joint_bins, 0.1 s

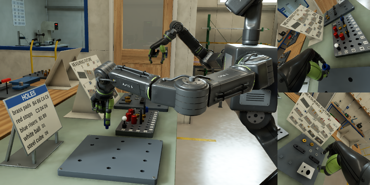R joints 51 74 -13 110 79 -96 19, 432 -404 223, 0 0 -100, 100 9 0, 28, tips 15 17 124, 15 76 125, 6 44 75, -10 40 66, -21 39 60. L joints 78 48 -72 79 103 -67 -40, 559 218 64, 0 0 -100, -42 91 0, 10, tips 15 -28 124, 16 -61 126, 7 -44 64, -10 -41 57, -22 -41 51. Torso joints 409. Base. Camera 296 1172 399, 14 -96 -22, -99 -15 2

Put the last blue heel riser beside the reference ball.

129 128 128 128 128 128 128 76 128 128 128 128 128 128 128 128 128 128 128 128 128 128 128 134 132 121 143 128 133 140 0 128 128 128 128 128 128 128 128 128 128 128 128 128 128 128 128 128 128 128
